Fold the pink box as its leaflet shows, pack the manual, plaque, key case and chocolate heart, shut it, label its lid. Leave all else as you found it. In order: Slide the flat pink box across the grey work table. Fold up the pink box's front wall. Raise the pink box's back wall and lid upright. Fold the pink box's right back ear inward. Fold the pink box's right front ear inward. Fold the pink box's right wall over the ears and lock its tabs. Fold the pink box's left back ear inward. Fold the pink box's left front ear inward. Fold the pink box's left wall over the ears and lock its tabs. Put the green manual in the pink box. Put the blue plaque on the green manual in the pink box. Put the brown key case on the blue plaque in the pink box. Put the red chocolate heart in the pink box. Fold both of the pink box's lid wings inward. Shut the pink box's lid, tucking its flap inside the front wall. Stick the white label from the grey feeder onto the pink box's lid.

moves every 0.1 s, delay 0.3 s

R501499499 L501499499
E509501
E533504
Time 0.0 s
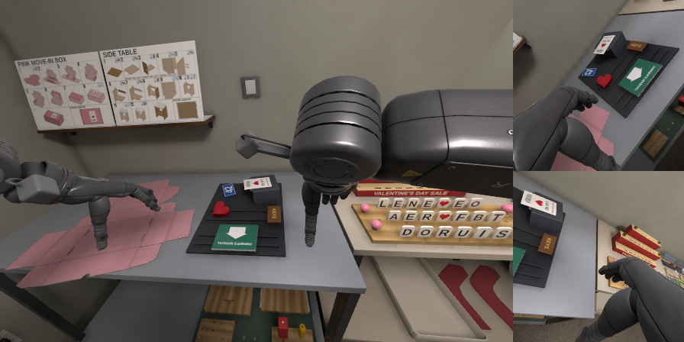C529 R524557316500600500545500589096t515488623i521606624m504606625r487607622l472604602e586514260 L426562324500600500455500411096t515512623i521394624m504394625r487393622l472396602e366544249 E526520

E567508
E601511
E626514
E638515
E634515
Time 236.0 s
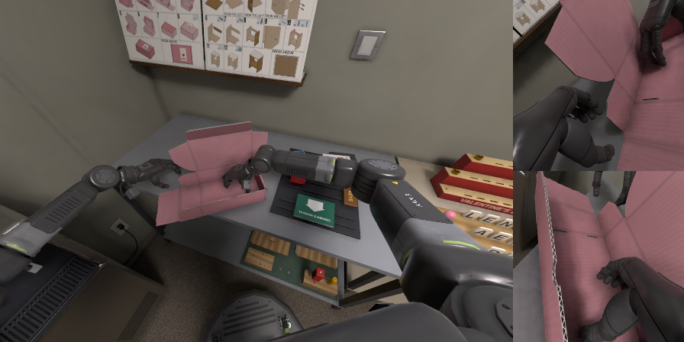C547 R482639362499600501408499540080t515499624i521594626m504593625r487595622l472595607e575579322 L420629365520594528445535424051t515486625i521421625m504420625r488420622l472418610e377585259 E488544

L533501481504492497500e500511485
L535501488505490497500e511531486
L537501495506487497500e528554486
L535501502506483497500e542564488
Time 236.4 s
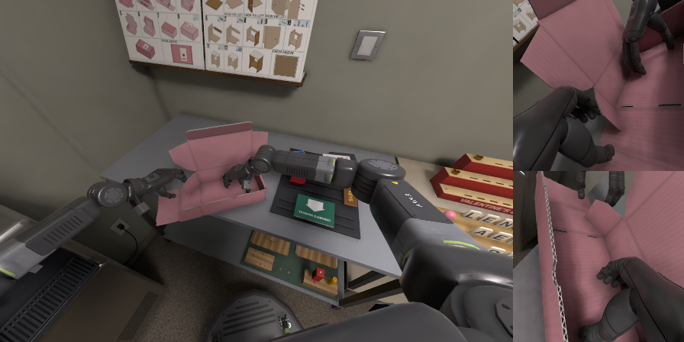C547 R482639362499600501408499540080t515499624i521594626m504593625r487595622l472595607e575579322 L429630355520593532449538423051t515486625i520420625m504420625r488420622l472418610e374585251 E488544

L531500508505480498500
L527501512505479499500
L524501515504479499500
L521501517504479499500
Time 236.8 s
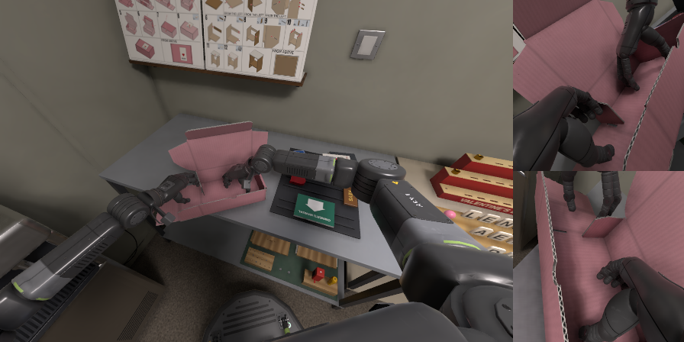C547 R482639362499600501408499540079t515500624i521594626m504594625r487595622l472595607e575579322 L443630353517589542466546418050t515486625i521421625m504420625r488420622l472418610e388606247 E488544

L518502519504479500500
L514500517504481501500
L508489506502487501500
L501477494
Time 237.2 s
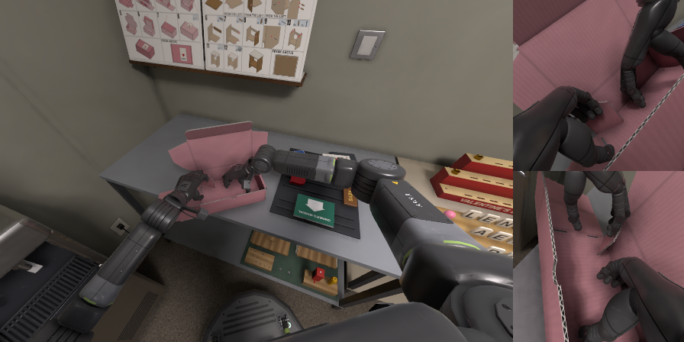C547 R482639362499600501408499540079t515500624i521594626m504594625r487595622l472595607e575579322 L451631359506586551491551414050t515486625i521421625m504422625r488420622l472418610e411622248 E488544

L495470485
L492469481
L488471478
L486474477e480494492
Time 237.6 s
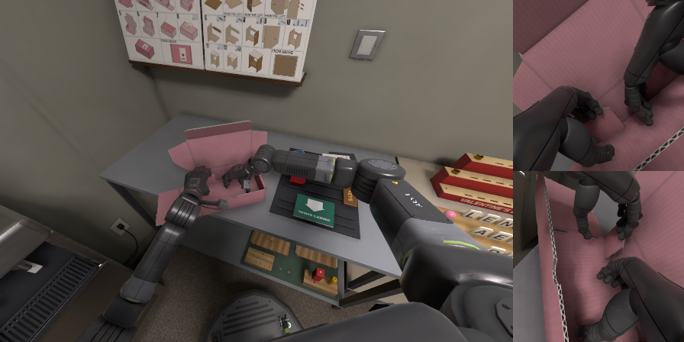C547 R482639362499600501408499540079t515500624i521594626m504594625r487595622l472595607e574579322 L453625360498585553503553416050t515486625i521421625m504421625r488420622l472418610e419625249 E488544

L489485485
L496494494
hold
hold
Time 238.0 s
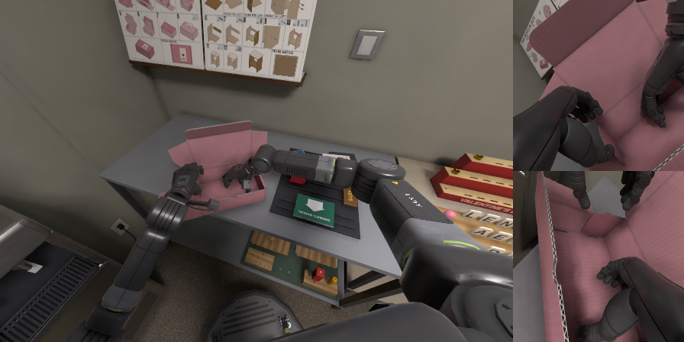C547 R482639362499600501408499540079t515500624i521594626m504594625r487595622l472595607e575579322 L449614352498584554503554416051t515486625i521421625m504421625r488420622l472418610e412623246 E488544

hold
hold
hold
L498501501
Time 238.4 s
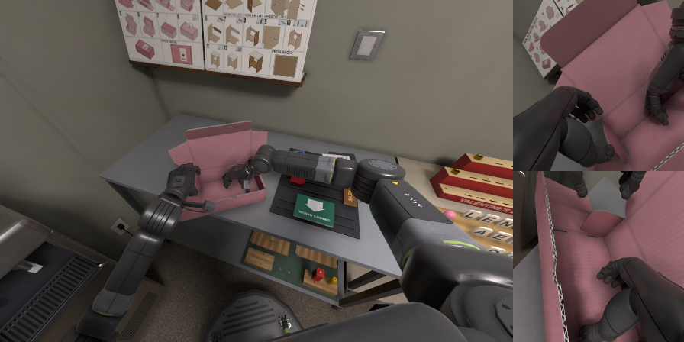C547 R482639362499600501408499540079t515500624i521594626m504594625r487595622l472595607e575579322 L448614351498585553503553415051t515486625i521421625m504421625r488420622l472418610e412624246 E488544

hold
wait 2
L488502487497507500500t500503500i500496500m500497500r500497500l500497500
L476503473494514501500t500509500i500491500m500491500r500491500l501494500
L468504464492519502500t500514500i500486500m500486500r500486500l500487497
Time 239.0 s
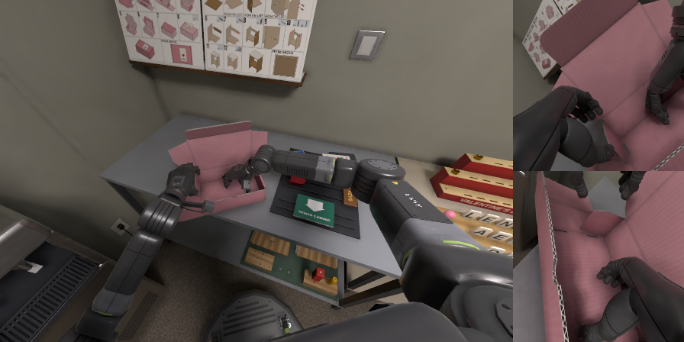C547 R482639362499600501408499540079t515500624i521594626m504594625r487595622l472595607e575579322 L448614351498585553503553415051t515486625i521421625m504421625r488420622l472418610e412623246 E488544

L469503464492519501500t500517500i500485500m500483500r500483500l500486495
L469504464492519501500t500518498i500483499m500482500r500483500l500490496
L470504464492519501500t500513498i500487499m500486500r500488499l500493497
L474505461493517501500m500492500r500493499l500493497
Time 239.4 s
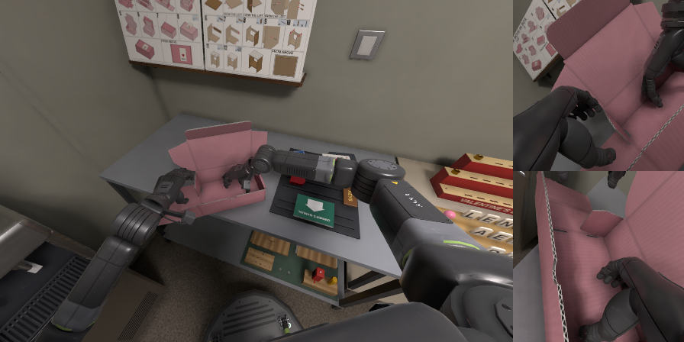C547 R482639362499600501408499540079t515500624i521594626m504594625r487595622l472595607e575579322 L441616343504588548489548413066t515494625i521413626m504413625r488412622l472410609e397617239 E488544

L480508458494515501500l499494497
L491511455497510500500
L503515455
L514521459502500498500
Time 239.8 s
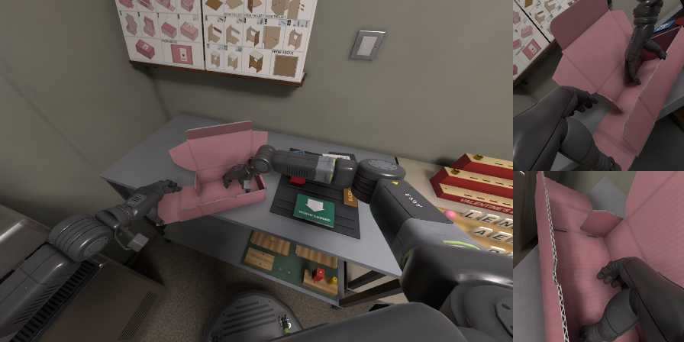C547 R482639362499600501408499540079t515500624i521594626m504594625r487595622l472595607e575579322 L429618326513593535465538414096t515512623i521395625m504394625r488394621l473400604e371588221 E488544

L520527466504496498500
L522532481506493497500
L522534497507491497500
L512524515
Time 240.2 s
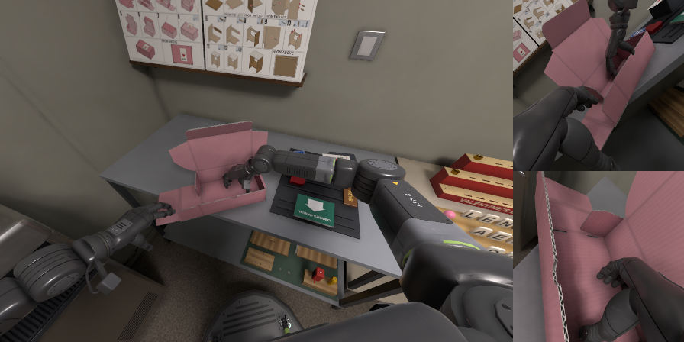C547 R482639363499600501409499540079t515500624i521594626m504594625r487595622l472595607e575579322 L430625309516592535461539417096t515512623i521396625m504394625r488394621l472396602e371583206 E488544

L498510528500500500500
L487499537497505502500
L485497538495506502500
L490495538493507503500r500499500
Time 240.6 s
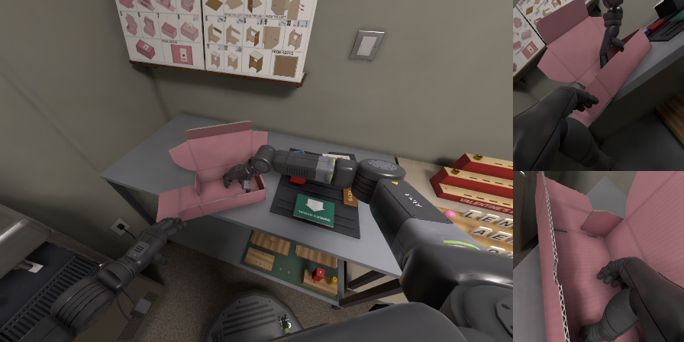C547 R482639363499600501409499540079t514501624i521594626m504595625r487595622l472595607e575579323 L436636310516589543470546417096t515512623i521396625m504394625r488394621l472396602e382600203 E488544

L497492539490508504500
L507490537488509506500
L517489535487509507500
L528490526488507507500
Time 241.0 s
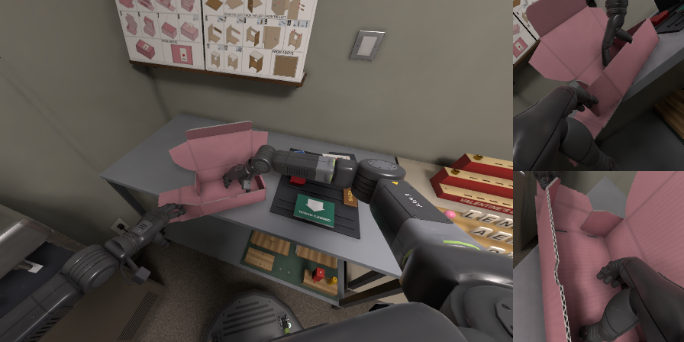C547 R482639363500600501409499540079t515500624i521594626m504594625r487595622l472595607e575579322 L432635324516592535461539417096t515512623i521396625m504394626r488393621l472396602e374594223 E488544

L534490518489504506500i500496499
L537492506491500505500
L537494497493496504500i500495498
L536496486495493503500
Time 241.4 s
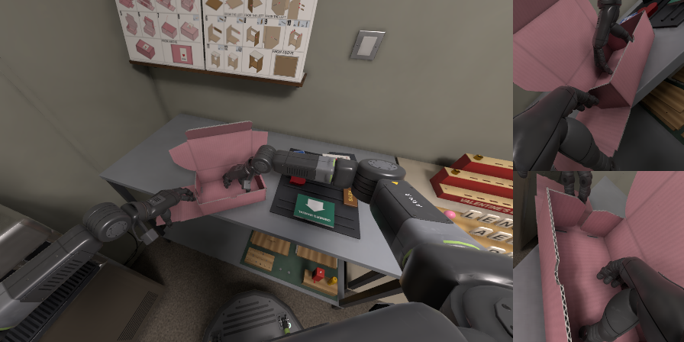C547 R482639362499600501409499540079t515500624i521594626m504594625r487595622l472595607e575579322 L437632334511598519450522416096t515512623i521397625m504394625r488393621l472396602e377596240 E488544

L531496481497492502500
L516484488499494501500
L498469501
L479464506503499499500i501501500
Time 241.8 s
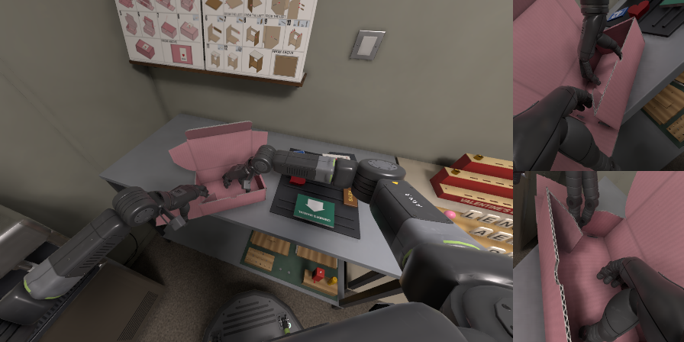C547 R482639362499600501409499540080t515500624i521594626m504594625r487595622l472595607e575579322 L451630333505599509452510413096t515512623i520393624m504394625r488393621l472396602e385601252 E488544

L466471501506498497500i501501501
L455485492510496496500i500502501
L448496486512494495500
L446504481514493495500
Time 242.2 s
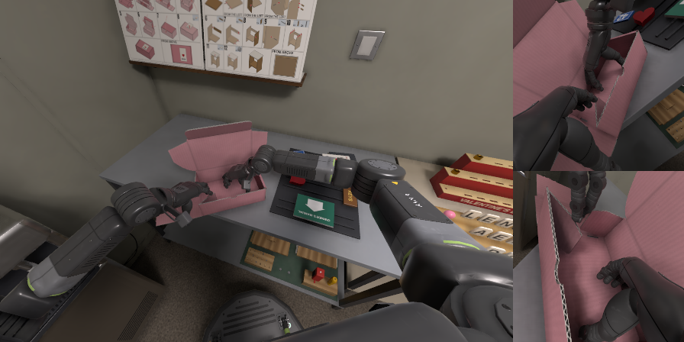C547 R482639362499600501408499540079t515500624i521594626m504594625r487595622l472595607e574579322 L450620331505599510457511410096t515512623i521393623m504394625r488393621l472396602e382598252 E488544

L450507479514491495500
L467509478513489497500
L485512478512486498500
L498513478511484499500
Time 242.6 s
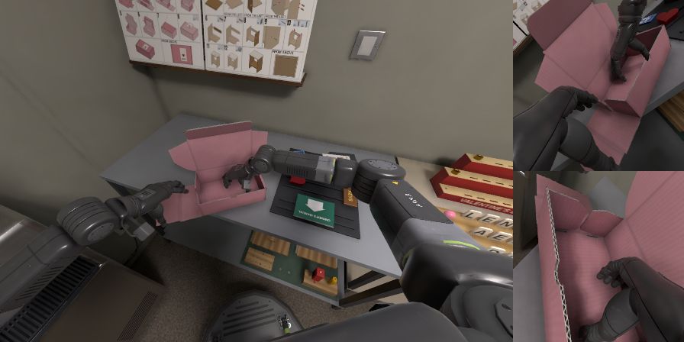C547 R482639363499600501408499540079t515500624i521594626m504594625r487595622l472595607e575579322 L430618327510596527466529410096t515512623i521394624m504394625r488393621l472396602e370587226 E488544

L501514478510482500500
L500514479510482500500
L500514479510481500500
L501514479510481500500
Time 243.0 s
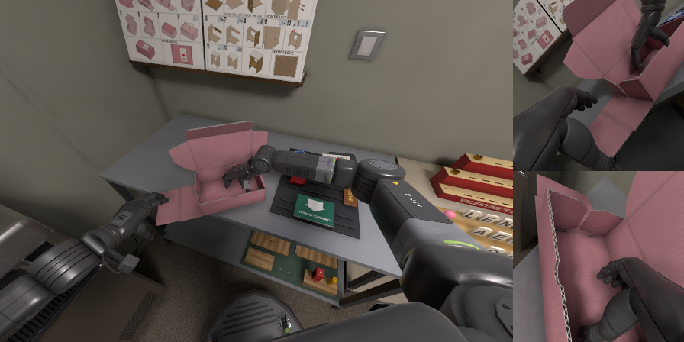C547 R482639363499600501408499540079t515500624i521594626m504594625r487595622l472595607e575579322 L424622319506590544484544412096t515512623i521394624m504394625r488393621l472396602e377594208 E488544

L501514479509481500500
L501515479509482500500
L501514480509483500500
L501510486506488501500
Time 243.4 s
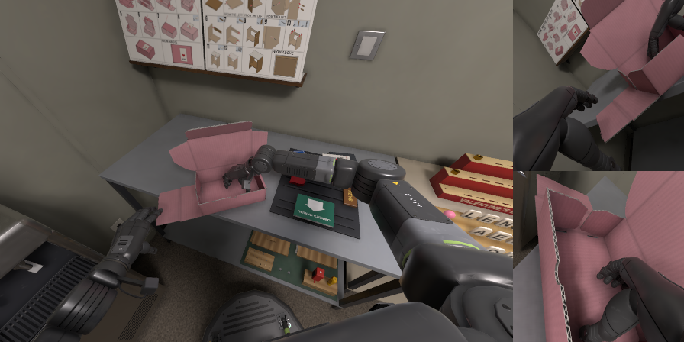C547 R482639363499600501409499540079t515500624i521594626m504594625r487595622l472595607e575579322 L423626312496583555503555417096t515512623i521394624m504394625r488393621l472396602e395607193 E488544

hold
L500501501
hold
hold
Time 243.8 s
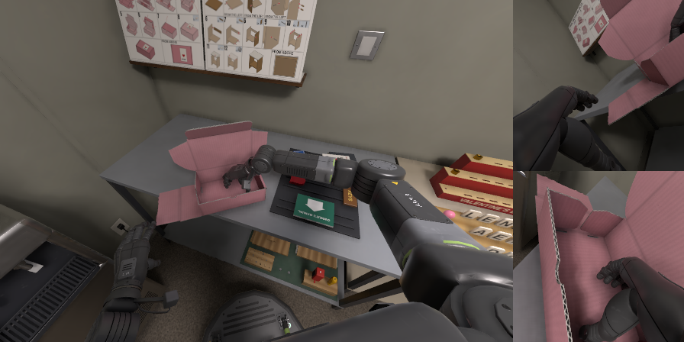C547 R482639363499600501409499540079t515501624i521594626m504595625r487595622l472595607e574579322 L422631304482576562521565427096t515512623i521394624m504394625r488393621l472396602e428615178 E488544

hold
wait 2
L501500502
hold
hold
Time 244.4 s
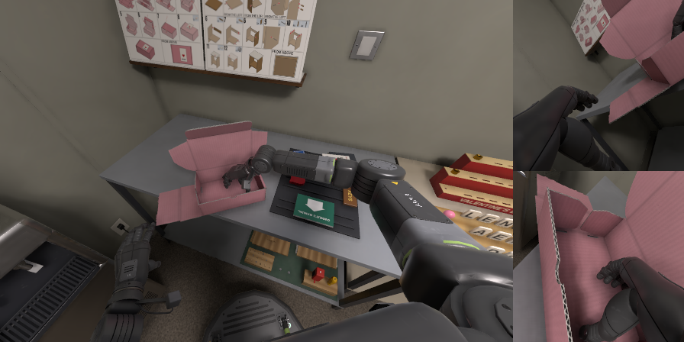C547 R482639363499600501409499540079t515500624i521594626m504594625r487595622l472595607e575579322 L423632304482576562521564427096t515512623i521394624m504394625r488393621l472396602e429615179 E488544

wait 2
L501503502500500499500e494500501
L502510504499499498500e491501504
L504518506497499498500e487503508
L505525508496498497500e485505512
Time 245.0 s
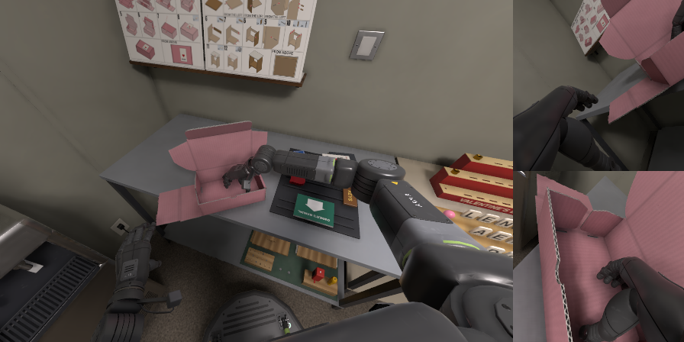C547 R482639363499600501409499540079t515500624i521594626m504594625r487595622l472595607e575579322 L423632304482576562521564427096t515512623i521394624m504394625r488393621l472396602e428615179 E488544

L505530509496497497500e480505516
L505534510497496498500e476505519
L503536510499496500500e473503522
L500536509501496501500e470502524
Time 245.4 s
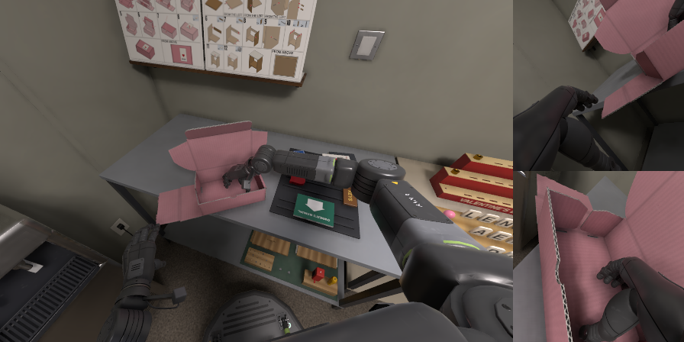C547 R482638363499600501409499540079t515500624i521594626m504594625r487595622l472595607e575579322 L424639306484579559525561425096t515512623i521394624m504394625r488393621l472396602e423617183 E488544

L497532508503496503500e469500526
L494528507507497504500e468498527
L491522506510499506500e468496527
L489517505513502506500e469494526
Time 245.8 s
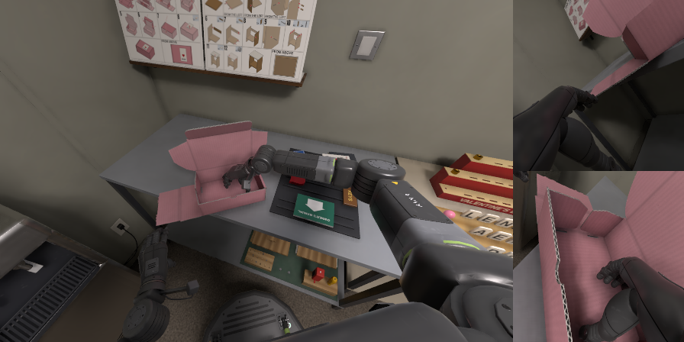C547 R482639363499600501409499540079t515500624i521594626m504594625r487595622l472595607e575579322 L425652309481580557529560426096t515512623i521394624m504394625r488393621l472396602e415618190 E488544

L489511503514505506500e471492524
L490506501515508505500e473490521
L491503499514510504500e476489519
L493502498512511503500e480489516
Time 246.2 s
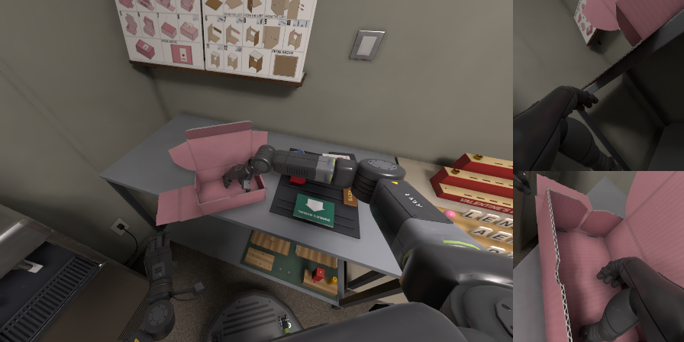C547 R482639363499600501409499540079t515500624i521594626m504594625r487595622l472595607e575579322 L421661312474568569524573436096t515512623i521394624m504394625r488393621l472396602e400616203 E488544

L495501497510511502500e484491513
L496500496508509502500e487492510
L497500497505507501500
hold
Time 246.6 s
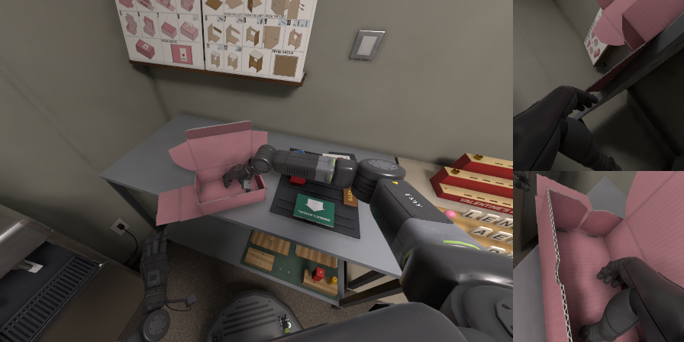C547 R482639363499600501409499540079t515500624i521594626m504594625r487595622l472595607e575579322 L419662312481553583512585449096t515512623i521394624m504394625r488393621l472396602e392612209 E488544

hold
L501500500500500500500
hold
hold
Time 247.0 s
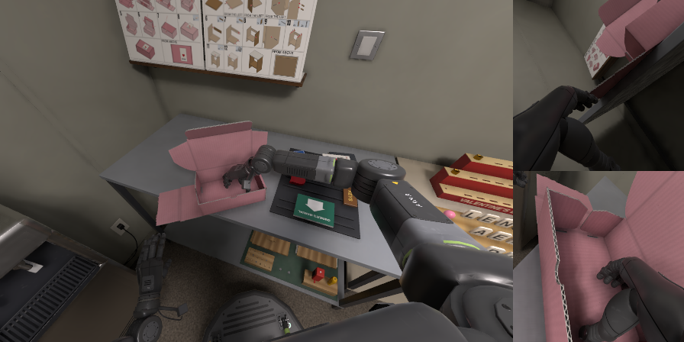C547 R482639363499600501409499540079t515500624i521594626m504594625r487595622l472595607e575579322 L418662311487547588507588454096t515512623i521394624m504394625r488393621l472396602e390610211 E488544

L497499512
L494497522
L493485524498503498500
L495472517496506496500
L497457510495510494500
L501451506495512492500
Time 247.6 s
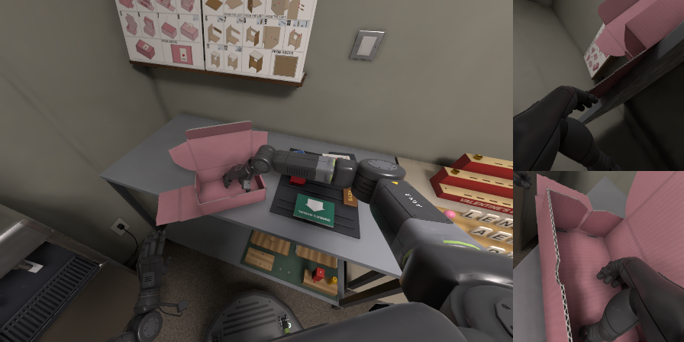C547 R482639363499600501409499540079t515500624i521594626m504594625r487595622l472595607e575579322 L417662315487547588507588454096t515512623i521394624m504394625r488393621l472396602e390611213 E488544

L507450506495513491500
L513452508495512490500
L521455511495509491500
L527458513495505492500
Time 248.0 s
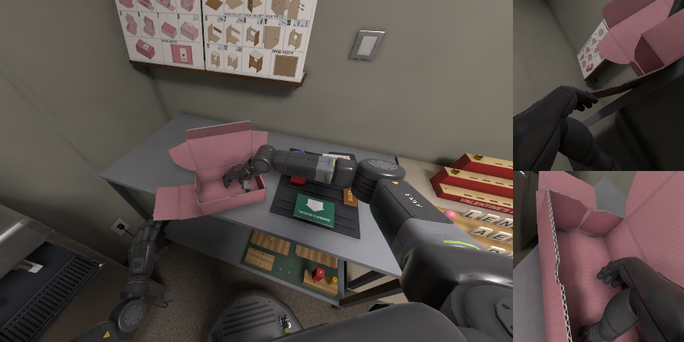C547 R482639363499600501409499540079t515500624i521594626m504594625r487595622l472595607e575579322 L416646319504553585508584447096t515512623i521394624m504394626r488393621l472396602e377596213 E488544

L535464514495499495500i501498499e502507510
L539468515494494498500e510520517
L540471520491493501500e513525528
L538473525487495502500i501498499e514524541
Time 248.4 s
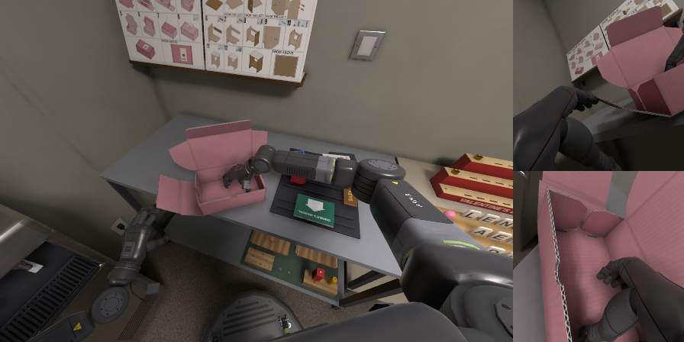C547 R482639363499600501409499540079t515500624i521594626m504594625r487595622l472595607e575579322 L425629323519558579512579440096t515512623i520396625m504394625r488393621l472396602e374591216 E488544

L539478529486496504500e519526553
L540485529487495505500e529530559
L536492527491491505500
L529499524495488505500
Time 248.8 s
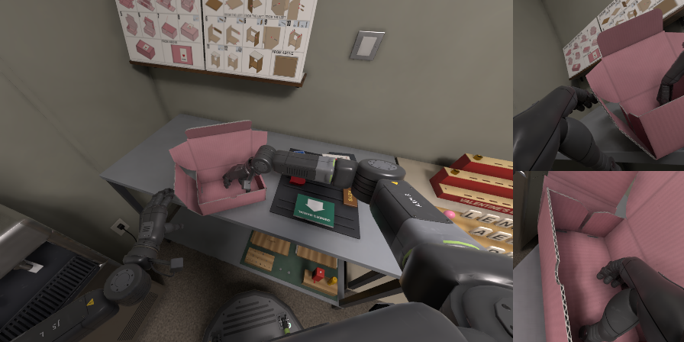C547 R482639363499600501409499540079t515500624i521594626m504594625r487595622l472595607e575579322 L440618331512568572517570431096t515512623i521394624m504394625r488393621l472396602e380602230 E488544

L523503520496488505500i501501500
L520503518495493504500i501503501
L516505515492501502500i501503501
L512506512489508501500i501504502
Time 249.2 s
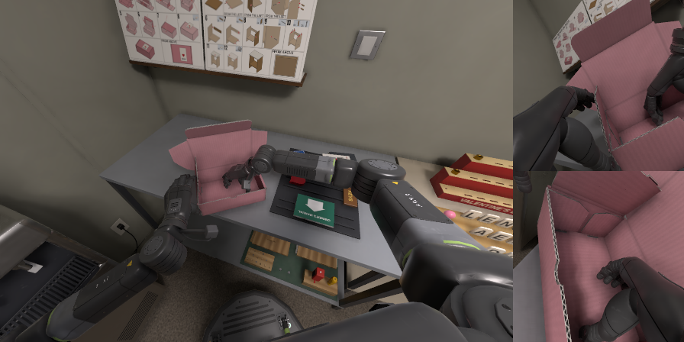C547 R482639362499600501409499540079t515500624i521594626m504594625r487595622l472595607e575579322 L452616340499576565522564426096t515512623i521394623m504394625r488393621l472396602e396614248 E488544

L509508510486509501500i501505502
L508508509484508502500i501506502e497487522
L504508506485510504500i501505501
L500506501487513506500i500503501
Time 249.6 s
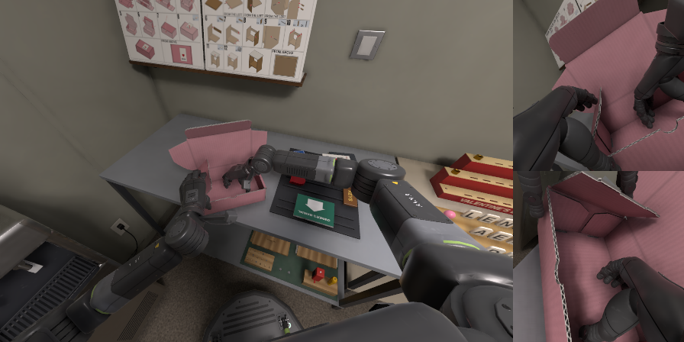C547 R482639362499600501409499540079t515500624i521594626m504594625r487595622l472595607e575579322 L458618345497583556518556419096t515512623i521397625m504394625r488393621l472396602e400613256 E488544

L497506498489515506500i501503501
L496505497490516506500
L496505497490517506500
L496505497491517506500i500503500
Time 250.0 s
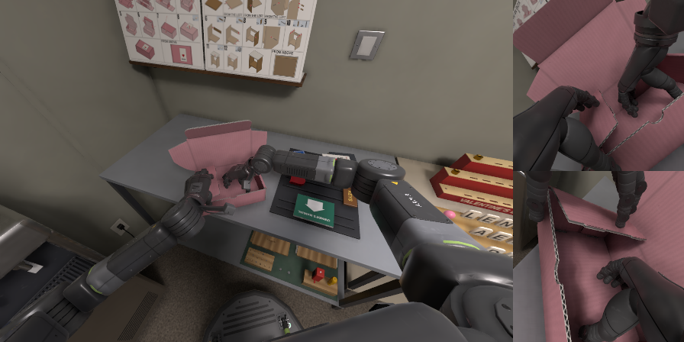C547 R482639362499600501408499540079t515500624i521594626m504594625r487595622l472595607e575579322 L460621346498592540503540408096t515512623i521401626m504394625r488393621l472396602e396607262 E488544

L495504496493517506500
L494504496494518506500i500502500
L494504496494518506500i500504501
L494505497494519506500i500505502
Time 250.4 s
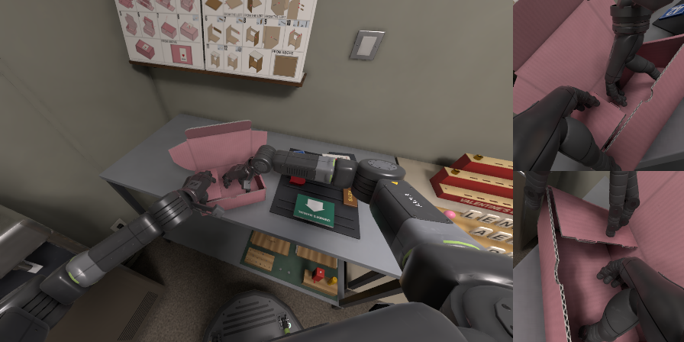C547 R482639362499600501408499540079t515500624i521594626m504594625r487595622l472595607e575579322 L458623345498595530482529406096t515512623i521402626m504394625r488393621l472396602e391602263 E488544

L494505499495518505500i500506502
L493505502496518505500i500503501
L493505505497518506500i500502500
L492505507497519506500i500500499
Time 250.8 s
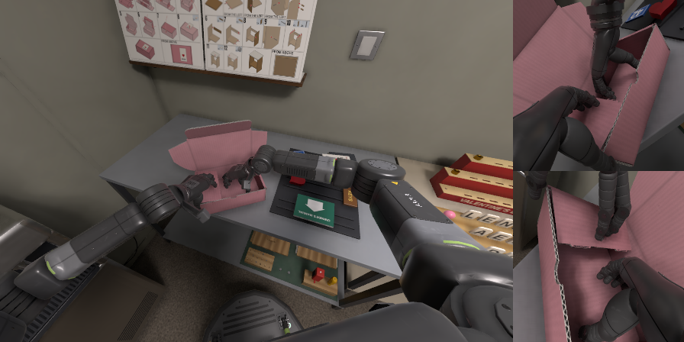C547 R482639362499600501408499540079t515500624i521594626m504594625r487595622l472595607e575579322 L456625343496597523457519412096t515512623i521402626m504394625r488393621l472396602e385595263 E488544

L491506508498519506500i500499499
L490507509498519506500
L489508512499519506500
L489509515499518506500
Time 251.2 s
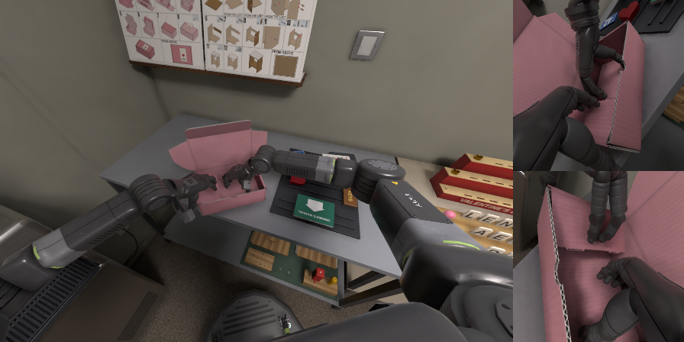C547 R482639362499600501408499540079t515500624i521594626m504594625r487595622l472595607e575579322 L453627345494598520432511427096t515512623i521403626m504394625r488393621l472396602e381587266 E488544

L487511517500518506500i499502501
L486512518500519505500i499504501
L484514517500519504500i499505501e507496513
L484515515500518502500i499506501e508498512
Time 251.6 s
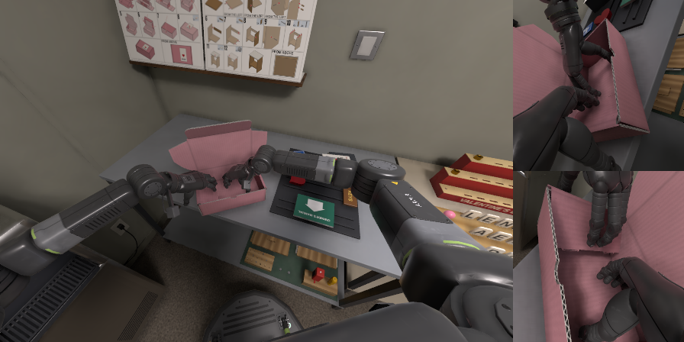C547 R482639362499600501408499540079t515500624i521594626m504594625r487595622l472595607e575579322 L449631350492598520415504447096t515512623i521401625m504394625r488393621l472396602e382583270 E488544

L489511509501512501500i499506502
L495504504i499507502
Li499505501
L500500500500500501500i500502500
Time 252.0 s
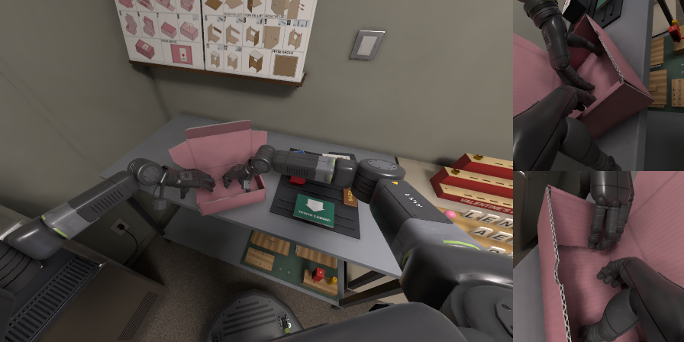C547 R482639362499600501408499540079t515500624i521594626m504594625r487595622l472595607e575579322 L443636356493597522405501469096t515512623i521403626m504394625r488393621l472396602e385582274 E488544

Li500499499
L500499500i500499499
hold
Li500503501
